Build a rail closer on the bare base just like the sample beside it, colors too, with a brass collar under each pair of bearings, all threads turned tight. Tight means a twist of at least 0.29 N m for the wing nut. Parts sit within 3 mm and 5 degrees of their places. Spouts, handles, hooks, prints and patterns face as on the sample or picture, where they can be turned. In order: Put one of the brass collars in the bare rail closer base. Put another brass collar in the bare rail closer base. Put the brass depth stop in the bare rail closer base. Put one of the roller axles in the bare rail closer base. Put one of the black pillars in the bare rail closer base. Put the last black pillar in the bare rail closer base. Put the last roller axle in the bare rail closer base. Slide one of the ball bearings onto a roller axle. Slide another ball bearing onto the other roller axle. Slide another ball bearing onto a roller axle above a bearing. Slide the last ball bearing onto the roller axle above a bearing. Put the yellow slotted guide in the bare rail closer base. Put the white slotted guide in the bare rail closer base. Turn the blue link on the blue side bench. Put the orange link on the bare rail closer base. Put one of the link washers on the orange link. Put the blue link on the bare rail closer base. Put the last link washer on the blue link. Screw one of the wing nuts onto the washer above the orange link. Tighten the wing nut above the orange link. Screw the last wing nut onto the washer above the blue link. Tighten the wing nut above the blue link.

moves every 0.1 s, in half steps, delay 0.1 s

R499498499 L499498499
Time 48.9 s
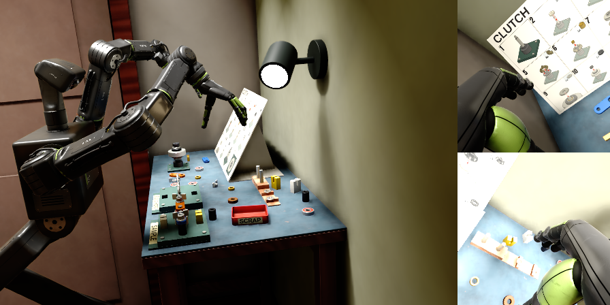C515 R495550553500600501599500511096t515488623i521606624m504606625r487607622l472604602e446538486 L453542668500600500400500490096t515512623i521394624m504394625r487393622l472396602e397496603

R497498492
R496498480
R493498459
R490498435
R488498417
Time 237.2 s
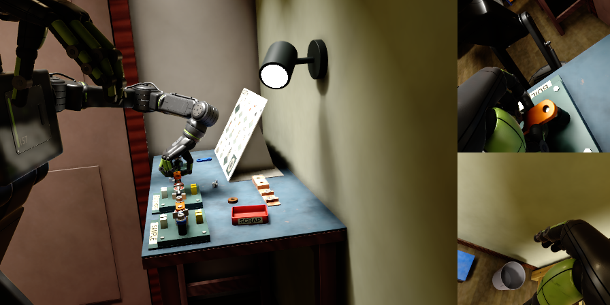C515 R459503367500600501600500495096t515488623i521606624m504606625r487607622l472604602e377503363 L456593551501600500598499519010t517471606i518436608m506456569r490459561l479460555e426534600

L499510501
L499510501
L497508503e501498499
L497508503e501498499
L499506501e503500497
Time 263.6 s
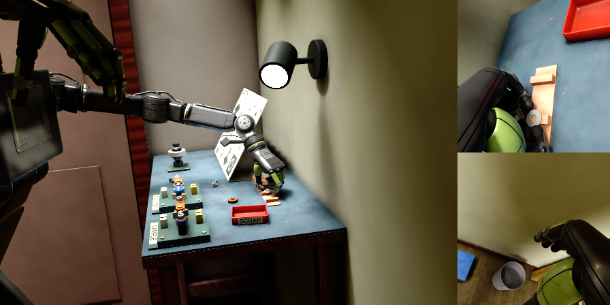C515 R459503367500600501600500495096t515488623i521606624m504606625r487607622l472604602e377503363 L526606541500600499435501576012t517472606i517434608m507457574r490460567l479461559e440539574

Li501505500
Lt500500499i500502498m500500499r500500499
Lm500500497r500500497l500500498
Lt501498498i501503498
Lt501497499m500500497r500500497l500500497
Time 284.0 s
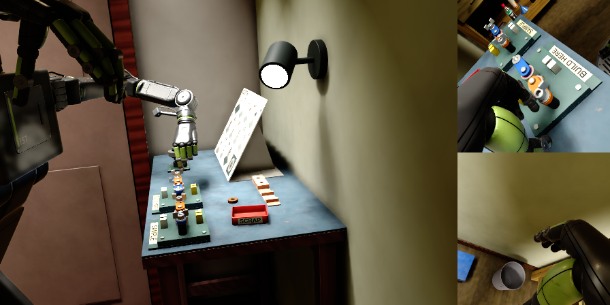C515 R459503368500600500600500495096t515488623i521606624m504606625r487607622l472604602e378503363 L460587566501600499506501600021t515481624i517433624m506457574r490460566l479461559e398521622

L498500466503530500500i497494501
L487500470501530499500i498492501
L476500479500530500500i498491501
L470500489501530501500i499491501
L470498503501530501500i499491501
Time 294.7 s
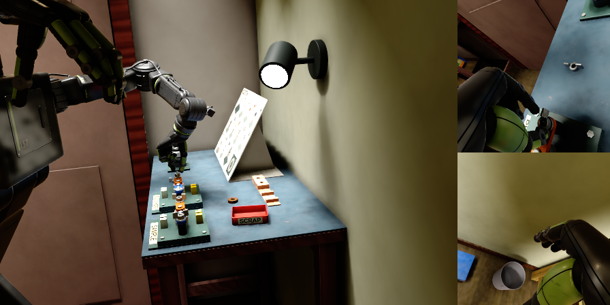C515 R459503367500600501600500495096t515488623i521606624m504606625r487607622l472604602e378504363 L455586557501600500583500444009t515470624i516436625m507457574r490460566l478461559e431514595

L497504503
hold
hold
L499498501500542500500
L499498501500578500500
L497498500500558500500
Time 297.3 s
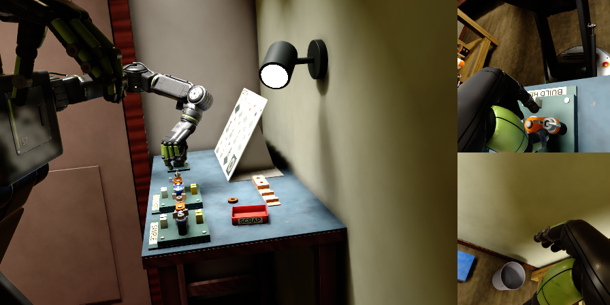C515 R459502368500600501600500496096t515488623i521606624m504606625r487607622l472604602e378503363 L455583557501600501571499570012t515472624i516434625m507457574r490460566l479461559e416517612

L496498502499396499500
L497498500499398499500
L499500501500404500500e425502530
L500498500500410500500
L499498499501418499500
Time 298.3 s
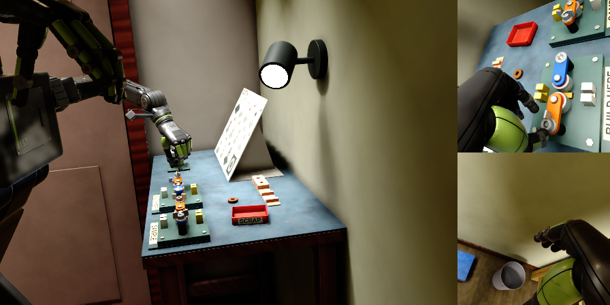C515 R459503368500600501600500495096t515488623i521606624m504606625r487607622l472604602e378504363 L455583557501600500427500568012t515472624i516434625m507457574r490460566l479461559e384520626

L499522504t500496499i500503499m500500498r500500499l500500499
L497520500m500500497r500500497l500500498
L497508500t500501501i500499501m500500501r500500501l500500501
Lt500499500i500501500m499500500r500499500l501500500
Lt500498500i500502500m500500498r500499498l501499498
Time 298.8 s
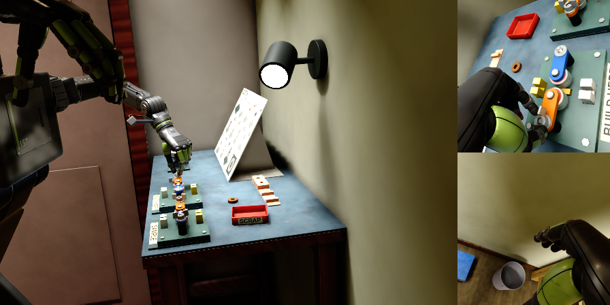C515 R459503368500600501600500495096t515488623i521606624m504606625r487607622l472604602e378504363 L455587557500600500425500566006t515468623i516437624m507457571r490460564l478461558e385520626

Lt500499500i500501500m500500501r500500501l500500501
Lt500497500i500502500m501500500r500500499l500500499
L499498501500506500500t500500501i500499500m500500503r500500502l500501502
L499500501500532500500t500502501i500498501r500500502
L497498500500556500500t499504501i499498501r500500502
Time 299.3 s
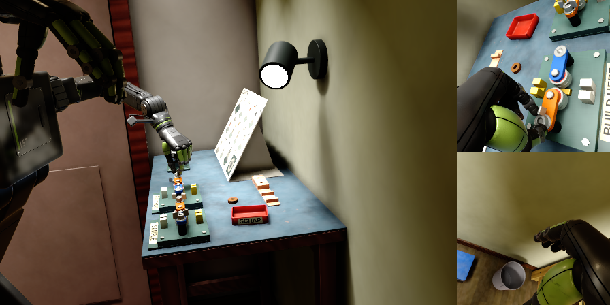C515 R459503368500600501600500495096t515488623i521606624m504606625r487607622l472604602e378504363 L455587557500600500426500567004t515466624i516438625m507457572r490459564l479461558e385520626

L497498500500568500500
L499498501500576500500
L499498501499586501500t499502500
L497498500497594500500
L497498500499598499500t498503500i500502499
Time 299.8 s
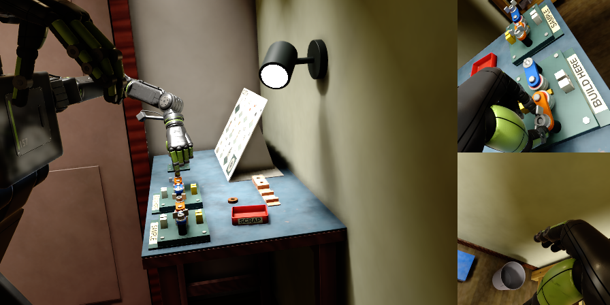C515 R459503368500600501600500495096t515488623i521606624m504606625r487607622l472604602e378504363 L455587558500600501481499598008t516469624i515435626m506457574r490460566l479461559e394520623

L497498500499586499500e569496465
L497498500500568500500
L499496501500556500500
L499496501500550500500
L499498501500550500500
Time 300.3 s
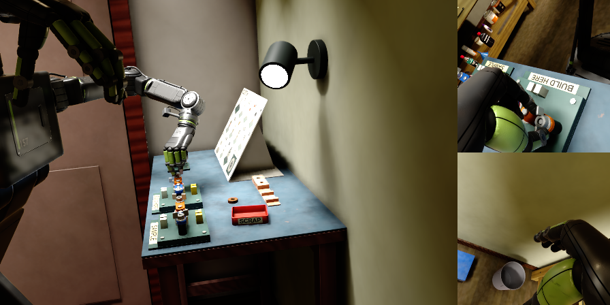C515 R459503367500600501600500495096t515488623i521606624m504606625r487607622l472604602e378504363 L455587557500600500551500586010t516471624i515436625m506457574r490460566l479461559e410520615

L499498501500550500500t498500500e535494472
L499498501500550500500i500502500
L497496503500550500500t499498500
L499498501500550500500t500494499i501506499m500500498r500500498l500499499
L499498501500550500500i501505499m500500497r500500497l501500497e534488468
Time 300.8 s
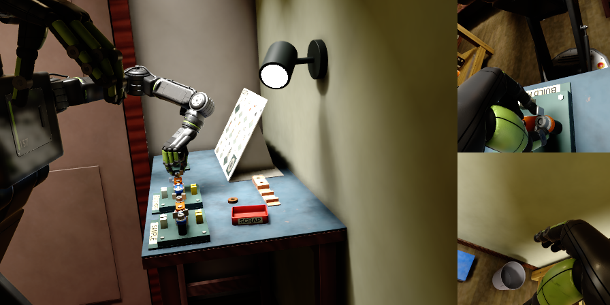C515 R459503367500600501600500495096t515488623i521606624m504606625r487607622l472604602e378504363 L455587557500600499585500553009t515471624i515436626m506457574r490460566l479461559e420519608

L499498501501552499500t500496499i501504499m500500497
L497496503501552499500t499498499i500503499m500500497r500500497l500499498
L497496503501550501500i500502499
L497498503501550501500t499499500m500500499r499500500e524494473
L497498503500550500500m500500501l500500501
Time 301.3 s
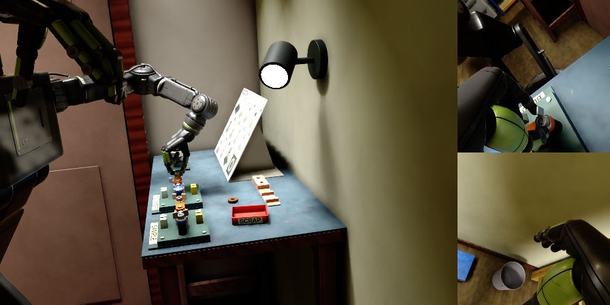C515 R459503367500600501600500495096t515488623i521606624m504606625r487607622l472604602e378504363 L455587557500600500600500507008t516470624i515436625m507457570r490460562l479460556e427518601

L497496503500550500500t499497499i501504499r500500501
L499498504500550500500
L499498504500550500500t498497499r500499499l501500499e513490482
L499496504500550500500t498496499i501505499m500500499
L499498504500552500500t498495499i501507499m500500498r500499498
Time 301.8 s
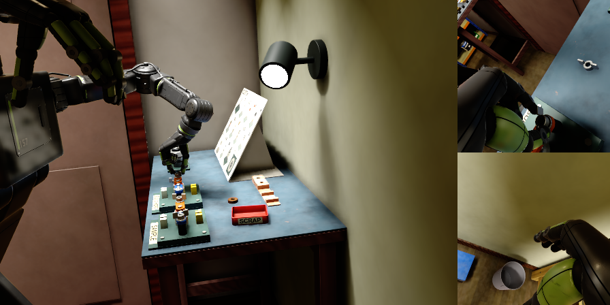C515 R459503367500600501600500495096t515488623i521606624m504606625r487607622l472604602e378504363 L455587557500600500592500461009t518470624i515435625m507457570r490459563l479460557e431516596

L500498506501552499500r500500498l500500498
L500498506501550499500m500499498
L500498506500548500500t496496499i501505498e504488493
L500498506500544500500t495497499i501504499e500498500
L499498504501536499500t494498499m500500501r500500501l500500501e494538513
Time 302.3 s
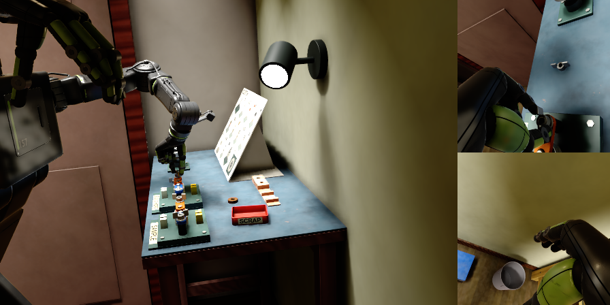C515 R459503367500600501600500495096t515488623i521606624m504606625r487607622l472604602e378504363 L455587557500600500564500424009t521470624i515435626m507456568r490459560l479460554e432514594

L499496507503520497500m500501502l500500502
Li501504499r500500502
hold
L502498504t493495499i501504499
L499498501500500500500i501505499
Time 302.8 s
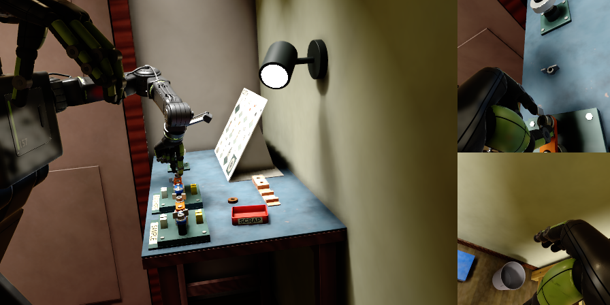C515 R459503367500600501600500495096t515488623i521606624m504606625r487607622l472604602e378504363 L454587557500600501551501414010t523471624i515436626m507457569r490459562l478460556e431519596

Lr500500499l501500499
Lm500499499
hold
L499498501500500500500
hold
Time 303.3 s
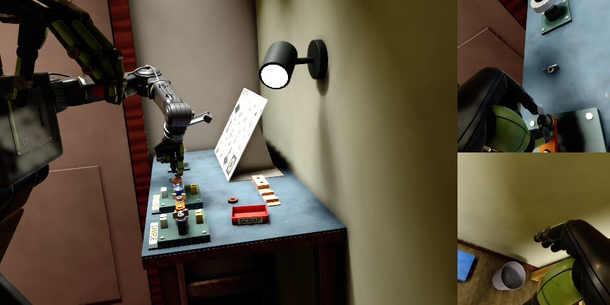C515 R459503367500600501600500495096t515488623i521606624m504606625r487607622l472604602e378504363 L454587557500600501552501414009t523470624i515436626m507456568r490459561l479460555e431519595

L497498503
hold
hold
L500498506499482499500t493497500i501504499m499500501e499492501
L505496507499456499500t492500500i500501499m499500502r500500502l500500502
L505484507499460499500t493502500i500498500m499499503r500501503l500501504
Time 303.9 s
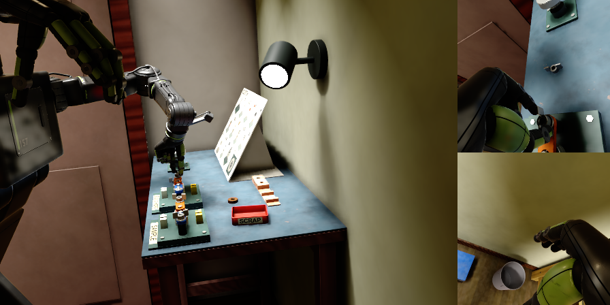C515 R459503367500600501600500495096t515488623i521606624m504606625r487607622l472604602e378504363 L455587557500600500561500421009t520471625i515436626m506456569r490459561l479460555e431519595

L503470505500482500500i500498500m500500502r500501503l500501504
L502468504t497502500m500500502r500500502l500500502
L503484503501498499500t499501500m500500502r500500502l500500501
L501496501500466500500m500500502
Re501498501 L500498500499426499500m500500502e495504506
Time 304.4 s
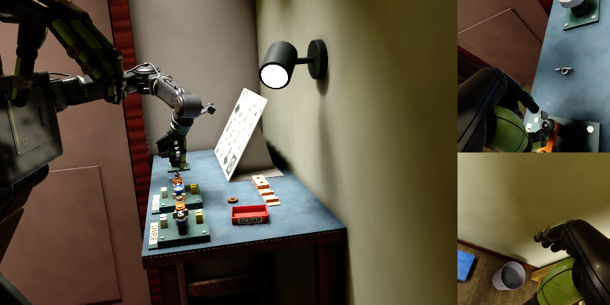C515 R459503367500600501600500495096t515488623i521606624m504606625r487607622l472604602e378504363 L456583558500600501574500432013t514473625i515433626m506456572r490460565l479461559e431517596

L499500501499406499500
L497500503500402500500
L497498503500400500500e469508534
L499498501499400499500
L499498501499400499500
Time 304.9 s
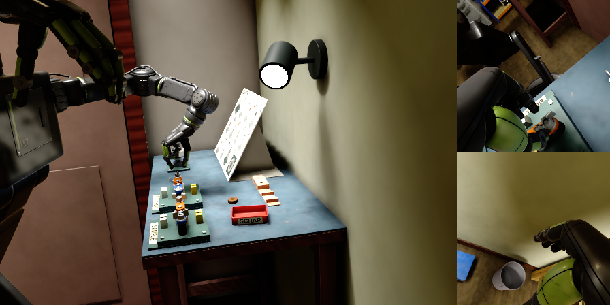C515 R459503368500600501600500496096t515488623i521606624m504606625r487607622l472604602e378503363 L456583557500600500599500515013t515473625i515433626m506456574r490460566l479461560e426519602

L496500502500400500500e445504550
L496498502500400500500
L496500502500402500500
Re501502501 L496500502501402499500e425498548
L499498501500400497500
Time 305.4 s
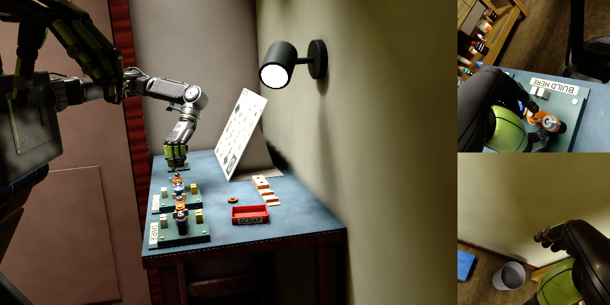C515 R459503368500600501600500495096t515488623i521606624m504606625r487607622l472604602e377503363 L456583558500600501546500589013t515473625i515433626m506456574r490460566l479461560e411521615

L497498500499400499500
L497500500500400500500
L497500500500408500500
L499498499500420497500
L499498499500424497500
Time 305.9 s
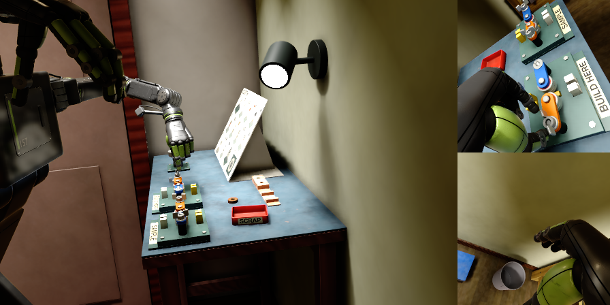C515 R459503368500600501600500495096t515488623i521606624m504606625r487607622l472604602e378503363 L456583558500600501459500591013t515473625i515433626m506456574r490460566l479461560e391521624

L499498501500426500500
L499498501500428500500
L499500501500438500500t500497499i500503499
L500506503499466499500t501493498i501507498m500500498r500499498l500500498
L500512503t501498500i500502500m500500501r499500500l501500500
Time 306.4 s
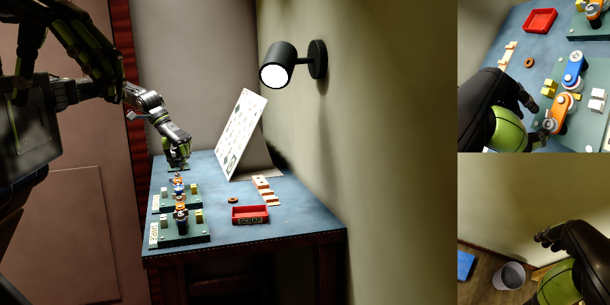C515 R459503368500600501600500495096t515488623i521606624m504606625r487607622l472604602e378503363 L456583557500600500414500551011t515471624i515435625m506456574r490460566l479461560e385521626

L497520503t501496499i501504499m500501499r500500499l500500499
L497520503500500503500i500502500m500500497r500500497l500499498
L497522503500500503500i500503499m500500497r500500497l501500497
Lm500500497r500500497l501499497
Lm500500497r500500497
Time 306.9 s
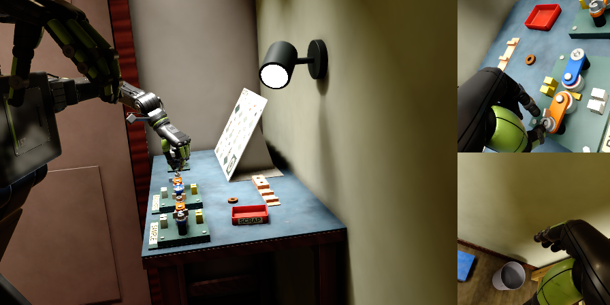C515 R458502367501600501600499495096t515488623i521606624m504606625r487607622l472604602e378503363 L455585557501600500413500550003t514467622i516440624m506456570r490460562l479461557e385522626

Lt502499501m500500497l500499498
L502520504499508501500m500500497r500499498
L502520504499526501500l500500499
L502520504499542501500r500499499l500500499
Re500502500 L503520505499550501500e510494498
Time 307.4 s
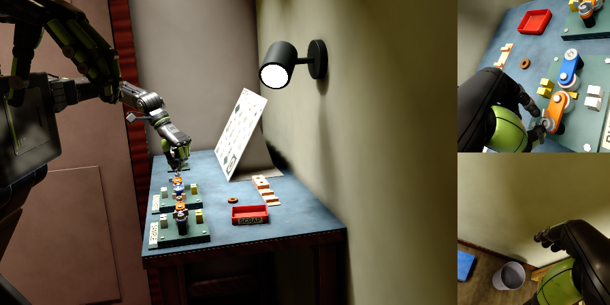C515 R458503367501600501600499495096t515488623i521606624m504606625r487607622l472604602e378503363 L455585557500600501420500561004t514467623i516441624m506456566r490459560l479460554e385522626

L503522505497552503500
L503522505496552502500
L502522504497552500500
L499520501497554500500i500501500
L497520500497554500500
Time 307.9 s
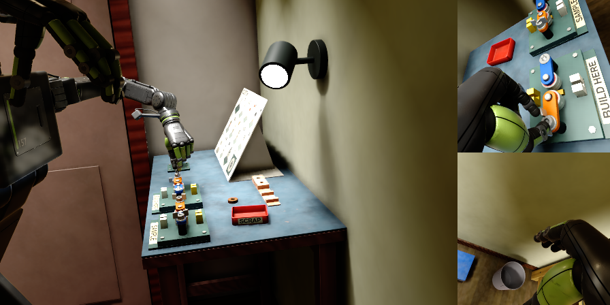C515 R458503367500600501600500495096t515488623i521606624m504606625r487607622l472604602e378503363 L456584558501600501456500590002t520465622i516440624m506456566r490459559l479460553e389520625

L496520499497554503500
L493520499499554501500
L490520499499554501500
L487520499499556501500e541500483
L484518500499556504500t495507502i499495501m500500506r500501505l500501505e546498482
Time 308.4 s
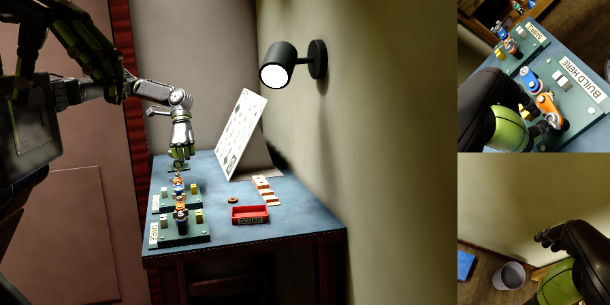C515 R459503367500600501600500495096t515488623i521606624m504606625r487607622l472604602e378503363 L458585557501600500502500600000t518464623i516442624m506456566r490459559l479460553e398521622

L480514504502556504500i499493502m500499505r500500504l500500504
L479514506502556504500i499492502m500499504r500500504l500500503
L476514503502556504500i499492503m500500502r500500502l500500502
L475514504502556504500i499491503m500500502r500500502
L473514506502550504500i499489503
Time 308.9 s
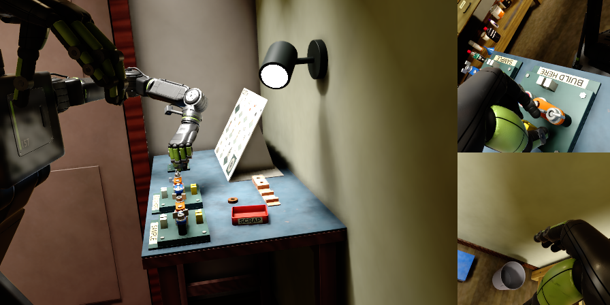C515 R459503367500600501600500495096t515488623i521606624m504606625r487607622l472604602e377504363 L459585557502600499548500588005t515470624i516443623m507456572r490459564l478460558e409521616

L476516509503536505500i498485504m500500502r500501502
L478516510503526505500i498482504l501501501
L479516508502522504500i497480505e519498488
L481516507502520504500i497478505
L489512501500520503500i497476505
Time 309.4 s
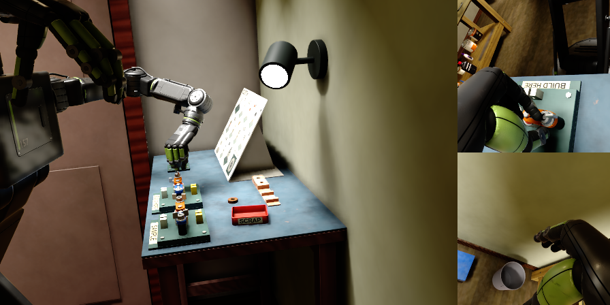C515 R459502368500600501600500496096t515488623i521606624m504606625r487607622l472604602e378504363 L456586558501600500569500572006t515470624i516442624m507456574r491460566l479461560e415521612

L500504497499524501500i499495500
L503498500500536500500i501508498
L500498500500546500500i501511498
L497498500500550500500
L499498501500550500500
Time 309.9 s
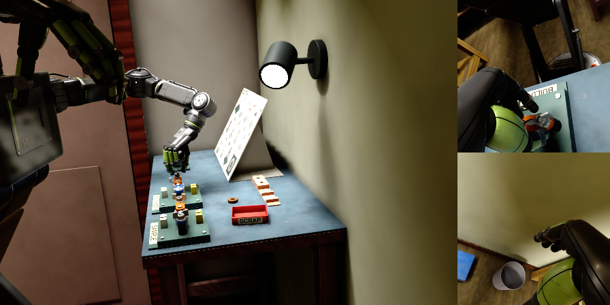C515 R459503367500600501600500495096t515488623i521606624m504606625r487607622l472604602e378503363 L456587558500600500589500546010t515470624i515434626m507456574r491460567l479461560e420521608

L499498501500550500500e527492476
L499498501500550500500
L499498501500552500500
L499498501500552500500
L497498503500550500500
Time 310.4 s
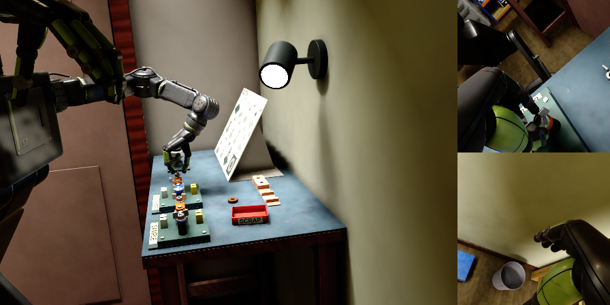C515 R459503367500600501600500495096t515488623i521606624m504606625r487607622l472604602e378503363 L456587558500600500600500499010t515470624i515435625m507456574r491460567l479461560e427521601

L497498503500550500500e516494482
L499498501500550500500
L499498501500550500500
L497500500500550500500e510482485
L499498501500548500500i500501500e510472485
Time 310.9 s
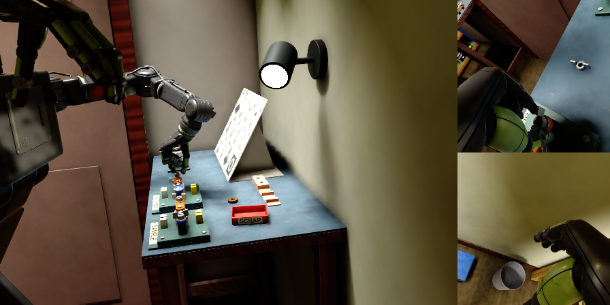C515 R459503367500600501600500495096t515488623i521606624m504606625r487607622l472604602e377503363 L456587558499600500588500453010t515470624i515435625m507456574r491460567l479461560e431520597

Re504506501 L500498503500548500500
L499500504499546499500e502484494
L500500506499540499500i501504500
L502500504501536499500e499520504
Re500498500 L502500504501528499500i501505499e494564513
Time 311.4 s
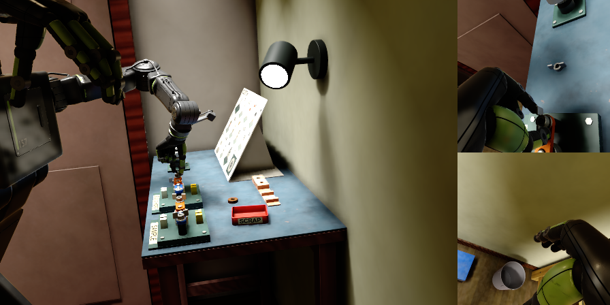C515 R459503367500600501600500495096t515488623i521606624m504606625r487607622l472604602e378504363 L455587557499600499561500421011t518471625i515433626m507456574r491460567l479461560e432514594

L502500507500514497500t495499500e490552515
Lt493499500
L505500507501502499500i501506499
Lt491498499
Lt490498499i501506498
